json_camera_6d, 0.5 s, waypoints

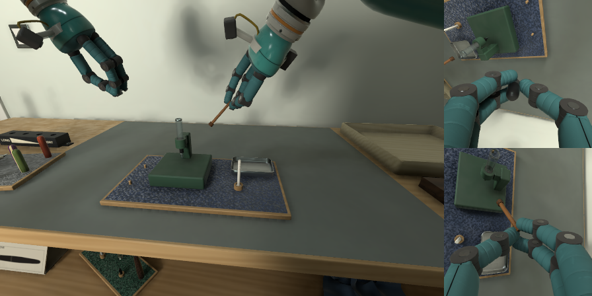R 25 -96 394, -44 55 71, 1 -79 62, 0, tips 0 -7 144, 12 6 146, -12 0 144. L -228 -128 403, 43 74 52, -86 15 50, 2, tips 0 9 145, 12 -9 146, -12 -10 147. Base. Head 8 25. Camera 1058, 0 -91 -42
{"right": {"position": [0.025, -0.096, 0.394], "rotation": [-0.900, -0.274, -0.340, 0.006, -0.786, 0.618], "gripper": 0.000, "thumb": [0.000, -0.007, 0.144], "index": [0.012, 0.006, 0.146], "middle": [-0.012, 0.000, 0.144]}, "left": {"position": [-0.228, -0.128, 0.403], "rotation": [-0.288, 0.655, -0.699, -0.855, 0.152, 0.496], "gripper": 0.002, "thumb": [0.000, 0.009, 0.145], "index": [0.012, -0.009, 0.146], "middle": [-0.012, -0.010, 0.147]}, "base": [0.000, 0.000, 0.000], "head": [0.140, 0.435]}

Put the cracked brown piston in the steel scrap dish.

{"right": {"position": [0.092, -0.041, 0.428], "rotation": [-0.678, -0.710, -0.192, 0.338, -0.533, 0.775], "gripper": 0.000, "thumb": [0.000, 0.006, 0.138], "index": [0.012, -0.011, 0.137], "middle": [-0.012, -0.007, 0.141]}, "left": {"position": [-0.228, -0.127, 0.404], "rotation": [-0.289, 0.654, -0.699, -0.855, 0.152, 0.495], "gripper": 0.000, "thumb": [0.000, 0.004, 0.143], "index": [0.012, -0.005, 0.145], "middle": [-0.012, -0.005, 0.144]}, "base": [0.000, 0.000, 0.000], "head": [0.140, 0.434]}
